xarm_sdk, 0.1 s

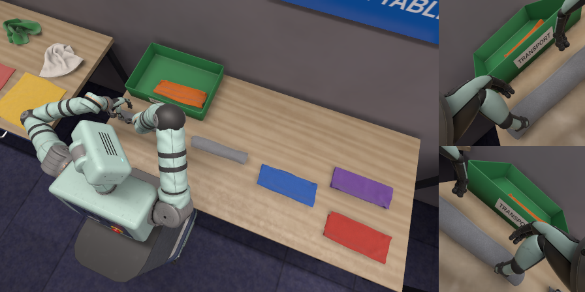R 432 73 69, -11 14 -98, 99 -1 -11, 54, tips 13 6 105, 18 72 106, 3 73 106. L 432 234 69, -11 -14 -98, -99 2 11, 54, tips 12 -6 104, 17 -72 105, 4 -72 105. Base. Camera 85 -398 1122, 32 13 -94, 38 -93 0
right.set_servo_cartesian([431.9, 73.3, 68.9, -173.6, -8.0, 88.7])
right.set_gripper_position(570)
right.move_thumb(12.6, 5.9, 104.7)
right.move_index(17.7, 72.2, 105.5)
right.move_middle(3.2, 72.9, 105.5)
left.set_servo_cartesian([431.8, 234.0, 69.2, 173.7, -7.9, -90.2])
left.set_gripper_position(567)
left.move_thumb(12.5, -5.9, 104.3)
left.move_index(17.5, -72.3, 105.4)
left.move_middle(3.7, -72.3, 105.3)
base.move(0.0, 0.0, 0.0)

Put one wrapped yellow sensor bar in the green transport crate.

right.set_servo_cartesian([430.4, 73.2, 50.4, -174.6, -7.8, 88.8])
right.set_gripper_position(566)
right.move_thumb(12.7, 6.4, 104.7)
right.move_index(17.7, 72.4, 105.5)
right.move_middle(3.2, 73.1, 105.5)
left.set_servo_cartesian([427.2, 233.7, 50.4, 175.2, -7.8, -90.4])
left.set_gripper_position(568)
left.move_thumb(12.6, -5.8, 104.3)
left.move_index(17.4, -72.4, 105.4)
left.move_middle(3.8, -72.4, 105.4)
base.move(0.0, 0.1, 0.0)
